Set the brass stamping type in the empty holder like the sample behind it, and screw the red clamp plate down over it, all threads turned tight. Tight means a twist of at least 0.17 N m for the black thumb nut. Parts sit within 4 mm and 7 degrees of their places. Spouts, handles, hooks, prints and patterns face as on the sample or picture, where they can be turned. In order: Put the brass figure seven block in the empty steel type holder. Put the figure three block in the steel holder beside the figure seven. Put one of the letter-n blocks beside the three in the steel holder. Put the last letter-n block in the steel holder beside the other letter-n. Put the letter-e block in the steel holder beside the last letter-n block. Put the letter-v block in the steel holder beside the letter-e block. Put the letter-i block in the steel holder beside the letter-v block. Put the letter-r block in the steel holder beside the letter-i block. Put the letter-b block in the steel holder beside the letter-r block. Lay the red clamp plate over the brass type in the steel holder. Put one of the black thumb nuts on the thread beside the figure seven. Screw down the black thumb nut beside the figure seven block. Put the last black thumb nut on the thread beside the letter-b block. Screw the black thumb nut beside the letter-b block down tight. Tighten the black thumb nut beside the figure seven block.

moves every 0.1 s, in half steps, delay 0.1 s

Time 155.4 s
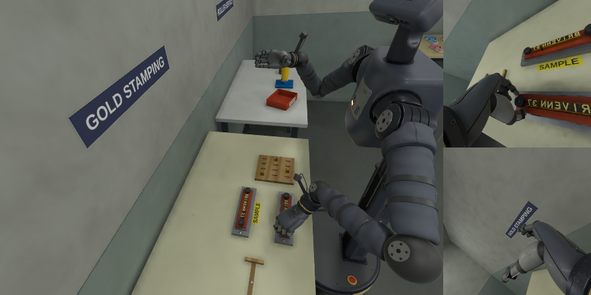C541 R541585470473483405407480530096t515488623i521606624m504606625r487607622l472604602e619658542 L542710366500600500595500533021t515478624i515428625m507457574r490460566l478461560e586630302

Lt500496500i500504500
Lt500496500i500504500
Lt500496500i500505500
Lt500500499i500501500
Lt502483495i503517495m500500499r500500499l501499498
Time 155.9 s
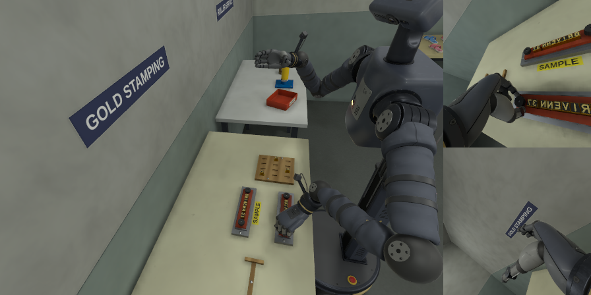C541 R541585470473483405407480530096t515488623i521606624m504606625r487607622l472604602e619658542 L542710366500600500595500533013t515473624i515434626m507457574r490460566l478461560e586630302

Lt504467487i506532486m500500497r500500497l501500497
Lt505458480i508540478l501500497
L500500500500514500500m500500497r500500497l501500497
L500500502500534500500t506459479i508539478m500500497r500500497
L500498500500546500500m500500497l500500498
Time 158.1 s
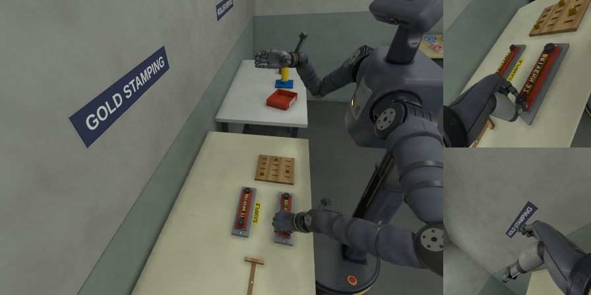C541 R541584470473483405407480530096t515488623i521606624m504606625r487607622l472604602e619658542 L541710365500600500570500428008t525468623i515436625m507455562r490457555l478458550e589609296

Lt486463481i508542476
L500500500500500500500
hold
hold
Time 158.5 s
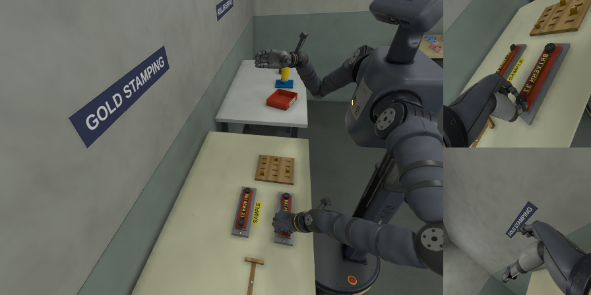C541 R541584470473483405407480530096t515488623i521606624m504606625r487607622l472604602e619658542 L541710365500600500570500429008t525468623i515436625m507455562r490457555l478458550e589609296

hold
Lt492471487i506532485
Lt496492498i502510497
Lt500501500i500499500
Lt498502500i500497500
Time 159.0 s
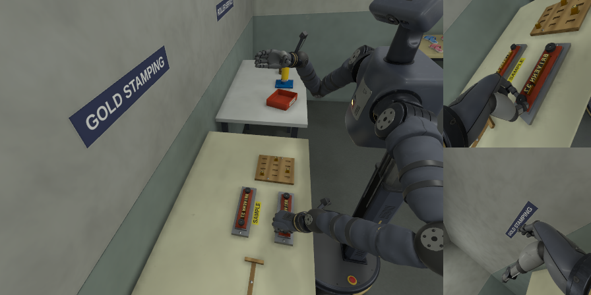C541 R541584470473483405407480530096t515488623i521606624m504606625r487607622l472604602e619658542 L541710365499600499571500429009t527469623i515435625m507455562r490457555l478458550e589609296

Lt498503500i500496500
Lt497505500i500496500m500500501
Lt492509501i500493500m500501505r500501502l500501501
Lt491507501i500496500m500501506r500502506l501502505
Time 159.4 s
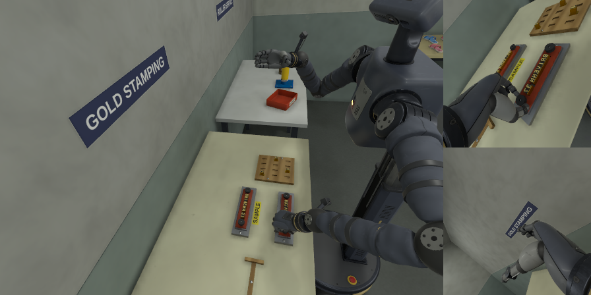C541 R541585470473483405407480530096t515488623i521606624m504606625r487607622l472604602e619658542 L541710365500600500570500429016t525474623i515430625m507455563r490457555l478458551e589609296

Lm500500506r500502504l500501504
Lt495501500m499500506r500502506l501501506
Lm499500505r500501505
Ll501501504
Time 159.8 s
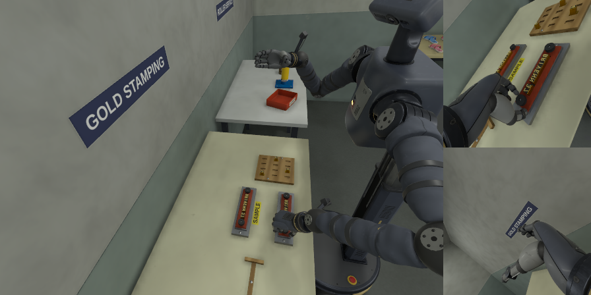C541 R541585470473483405407480530096t515488623i521606624m504606625r487607622l472604602e619658542 L541710365500600500570500429022t516479624i515427625m506456571r490460562l478460557e589609296

Lm500500502r500500502
Lr500500502
Lr500500501
L500498502t500506500i500494500
L502488504500504500500t500515500i500486500
L504476510500506500500t500520500i500481500
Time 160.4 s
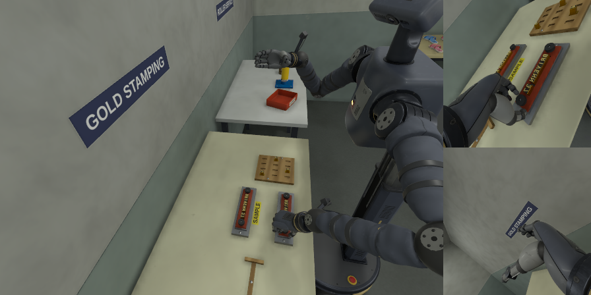C541 R541585470473483405407480530096t515488623i521606624m504606625r487607622l472604602e619658542 L541710365500600500570500429024t515480624i515425625m506457574r490460566l479461559e589609296

L500460518i500486500
L492450528498498500500
L487450544494486502500
L485456558488476506500
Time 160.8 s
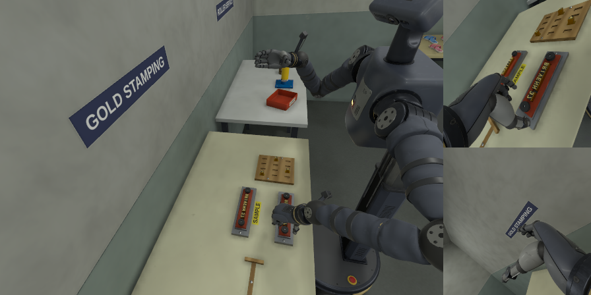C541 R541584470473483405407480530096t515488623i521606624m504606625r487607622l472604602e619658542 L541702369499600499569500427053t515500624i515407625m506457574r490460566l479461559e590606296

L483464558484472510500
L483470552484472510500
L483474550484472510500
L485478548484472510500
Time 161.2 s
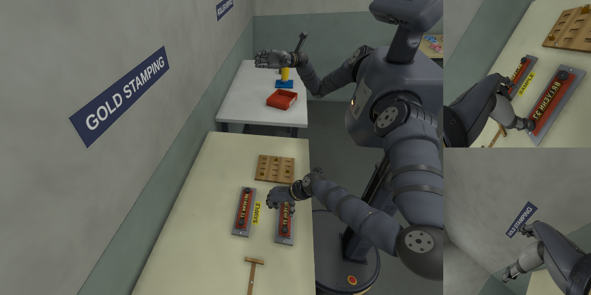C541 R541585470473483405407480530096t515488623i521606624m504606625r487607622l472604602e619658542 L537693381495599488582497442054t515500624i515406625m506457574r490460566l479461559e584618299

L485478548484472510500
L485476548484470508500
L483474552484472508500e437580591
L485476554484474508500e437566597
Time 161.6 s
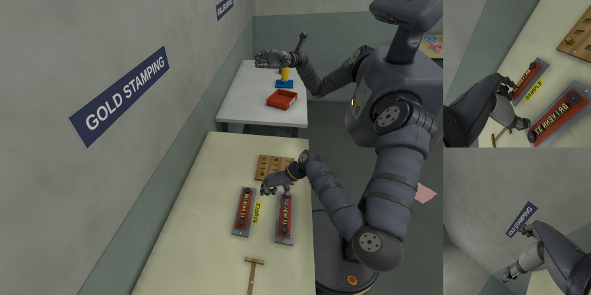C541 R541584470473483405407480530096t515488623i521606624m504606625r487607622l472604602e619658542 L533688391492597476592498462054t515500624i515406625m506457574r490460566l479461559e573638313

L487480544488482506500e453546581
L492484528492490504500
L496492512
L500498502500498500500
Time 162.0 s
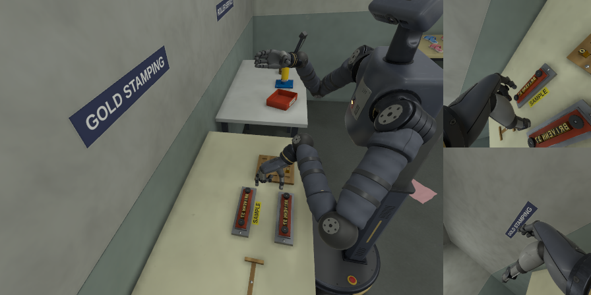C541 R541585471473483405407480530096t515488623i521606624m504606625r487607622l472604602e619658542 L530683400492594467597500475054t515500624i515406625m506457574r490460566l479461559e562648329

hold
hold
hold
hold
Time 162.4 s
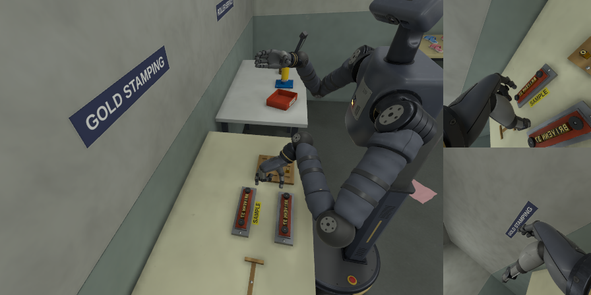C541 R541584470473483405407480530096t515488623i521606624m504606625r487607622l472604602e619658542 L530683400492594467597500476054t515500624i515406625m506457574r490460566l479461559e562649330

hold
hold
hold
hold
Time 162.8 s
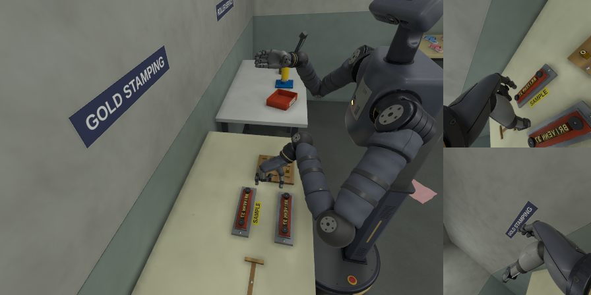C541 R541585470473483405407480530096t515488623i521606624m504606625r487607622l472604602e619658542 L530683400492594467597500476054t515500624i515406625m506457574r490460566l479461559e562649330

hold
hold
hold
hold
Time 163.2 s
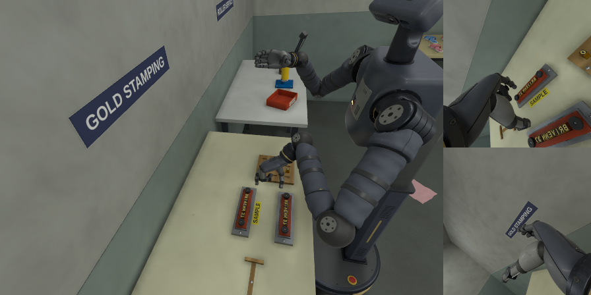C541 R541585470473483405407480530096t515488623i521606624m504606625r487607622l472604602e619658542 L530683401492594467597500476054t515500624i515406625m506457574r490460566l479461559e562649330

done
